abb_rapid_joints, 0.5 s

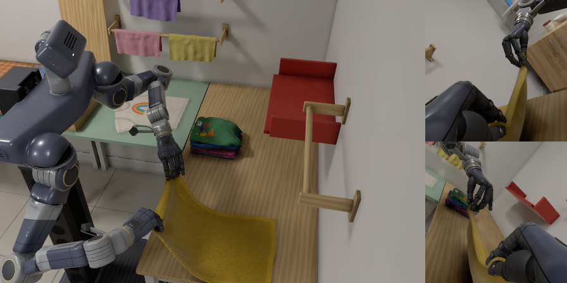R joints 104 45 -77 116 110 -82 -58, 339 -216 990, 22 46 -86, 34 79 51, 0, tips 12 43 125, 22 51 126, 1 51 128, -13 47 122, -28 49 110. L joints 64 72 -104 134 49 -29 21, 339 4 991, 23 -42 -88, -41 77 -48, 0, tips 14 -38 125, 22 -51 126, 3 -47 126, -12 -47 122, -28 -88 110. Torso joints 560. Base. Camera 659 -944 1982, -13 75 -64, 99 17 0
T_ROB_R: MoveAbsJ [103.5,45.0,-77.5,115.7,110.2,-82.5,-57.8], vmax, fine, tool0;
T_ROB_R: g_MoveTo 0.0;
T_ROB_R: Set_thumb [12.3,43.0,125.2];
T_ROB_R: Set_index [21.9,50.9,125.9];
T_ROB_R: Set_middle [1.4,51.1,127.5];
T_ROB_R: Set_ring [-12.9,46.9,121.9];
T_ROB_R: Set_little [-27.9,48.6,109.5];
T_ROB_L: MoveAbsJ [63.8,72.3,-103.8,134.0,48.7,-28.9,21.2], vmax, fine, tool0;
T_ROB_L: g_MoveTo 0.0;
T_ROB_L: Set_thumb [14.4,-38.2,124.7];
T_ROB_L: Set_index [22.1,-50.7,125.8];
T_ROB_L: Set_middle [3.3,-47.3,125.9];
T_ROB_L: Set_ring [-12.3,-46.9,121.8];
T_ROB_L: Set_little [-27.8,-87.9,109.6];
Set_torso [560.4];
Set_base [0.0,0.0,0.0];

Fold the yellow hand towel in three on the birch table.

T_ROB_R: Set_thumb [19.2,81.0,106.6];
T_ROB_R: Set_index [18.5,29.0,115.2];
T_ROB_R: Set_middle [5.2,37.0,120.0];
T_ROB_R: Set_ring [-12.8,47.6,121.7];
T_ROB_R: Set_little [-27.9,48.5,109.5];
T_ROB_L: MoveAbsJ [63.7,72.4,-103.7,134.0,48.7,-29.0,21.3], vmax, fine, tool0;
T_ROB_L: Set_thumb [19.8,-72.9,106.4];
T_ROB_L: Set_index [19.0,-30.9,116.4];
T_ROB_L: Set_middle [4.9,-37.3,120.0];
T_ROB_L: Set_ring [-12.3,-47.8,121.8];
T_ROB_L: Set_little [-27.7,-88.8,109.7];
Set_base [-0.1,0.1,0.0];
